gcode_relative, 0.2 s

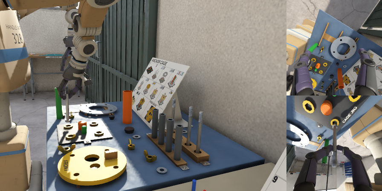R 244 50 139, -25 43 -87, -87 -50 0, 5, tips 0 -10 145, 0 11 146. L 306 300 221, 0 0 -100, 86 50 0, 126, tips 0 75 146, 0 -74 147. Base. Camera 182 -869 367, 38 89 -24, 92 -38 3

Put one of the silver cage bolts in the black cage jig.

T1 G91 G1 X0.0 Y0.0 Z0.0 A0.0 B0.0 C0.0 S0.0
